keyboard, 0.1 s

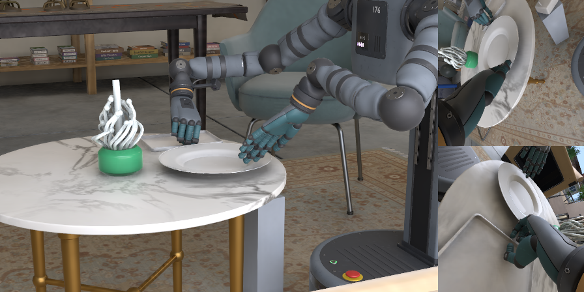R -88 492 1849, -17 98 -6, 35 0 -94, 5, tips 17 31 105, 18 60 108, 6 43 74, -10 40 66, -22 39 60. L 140 448 1541, -5 94 -34, 72 -20 -66, 26, tips 55 -104 74, 26 -140 101, 4 -150 106, -17 -145 97, -40 -122 85. Camera 961, 0 25 97, 100 1 0

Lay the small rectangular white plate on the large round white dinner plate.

R> x5 thumb -1 2 0 index 0 -2 0 L> x1
